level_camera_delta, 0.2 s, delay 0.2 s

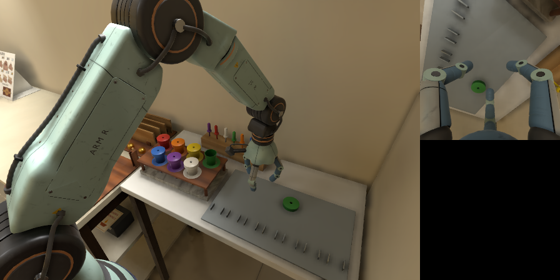R 122 549 527, -1 100 -1, 49 1 87, 67, tips 0 -42 146, 35 21 146, -37 21 147. Base. Camera 644, -3 60 80, 100 5 0

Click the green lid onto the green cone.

R582530473500500499501i501501500m500500500 B500500500
